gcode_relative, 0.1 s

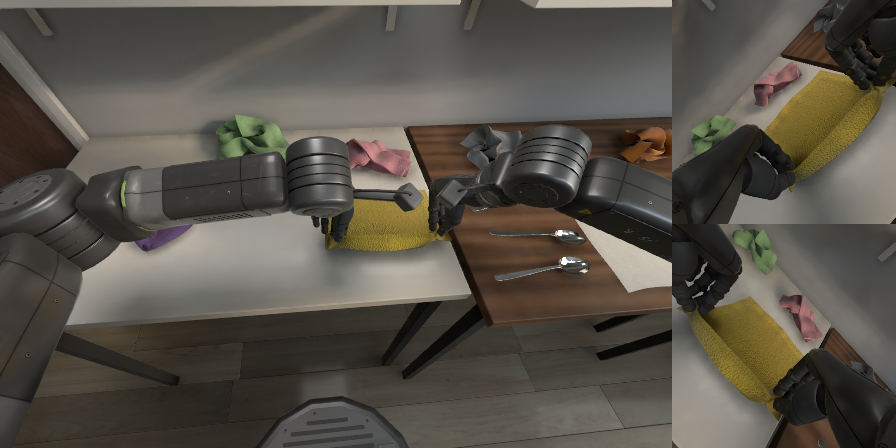R 458 -234 63, -10 -2 -99, 97 22 -10, 0, tips 14 35 125, 21 51 126, 2 48 125, -13 47 121, -27 49 109. L 458 -47 64, -10 3 -100, -97 23 10, 0, tips 15 -36 125, 22 -51 126, 5 -51 125, -12 -47 122, -28 -49 110. Base. Head -5 42. Camera 163 -9 468, 61 -6 -79, -9 -100 1

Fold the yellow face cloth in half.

T1 G91 G1 X7.7 Y0.4 Z1.8 A-0.2 B1.3 C0.0 S0.0
T2 G91 G1 X7.8 Y-0.4 Z2.5 A0.4 B1.5 C0.0 S0.0
